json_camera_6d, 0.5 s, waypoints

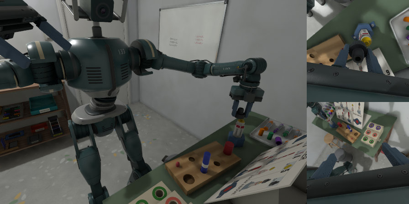R -223 -106 323, 72 64 26, -17 53 -83, 110. L 378 52 677, -2 90 43, 99 9 -13, 39. Base. Camera 496, 2 -90 -43
{"right": {"position": [-0.223, -0.106, 0.323], "rotation": [0.668, -0.555, -0.495, -0.171, 0.533, -0.829], "gripper": 0.110}, "left": {"position": [0.378, 0.052, 0.677], "rotation": [0.160, -0.418, 0.894, 0.987, 0.090, -0.135], "gripper": 0.039}, "base": [0.000, 0.000, 0.000]}

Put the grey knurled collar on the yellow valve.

{"right": {"position": [-0.223, -0.106, 0.323], "rotation": [0.669, -0.555, -0.495, -0.170, 0.533, -0.829], "gripper": 0.110}, "left": {"position": [0.398, 0.048, 0.685], "rotation": [-0.088, -0.434, 0.897, 0.996, -0.019, 0.088], "gripper": 0.035}, "base": [0.000, 0.000, 0.000]}
